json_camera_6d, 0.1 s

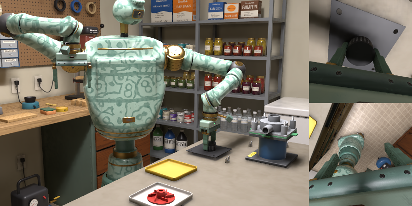R -308 -68 1302, 0 98 18, -98 4 -22, 110. L 245 190 1539, 0 98 19, -58 15 -80, 58. Base. Camera 493, 0 -98 -18
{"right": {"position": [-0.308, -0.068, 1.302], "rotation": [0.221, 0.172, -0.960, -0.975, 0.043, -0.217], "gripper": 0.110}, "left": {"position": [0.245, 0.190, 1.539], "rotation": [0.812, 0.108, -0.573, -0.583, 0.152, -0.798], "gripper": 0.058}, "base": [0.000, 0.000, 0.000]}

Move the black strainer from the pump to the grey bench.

{"right": {"position": [-0.308, -0.068, 1.302], "rotation": [0.221, 0.171, -0.960, -0.975, 0.043, -0.217], "gripper": 0.110}, "left": {"position": [0.245, 0.201, 1.542], "rotation": [0.812, 0.107, -0.573, -0.583, 0.151, -0.798], "gripper": 0.046}, "base": [0.000, 0.000, 0.000]}
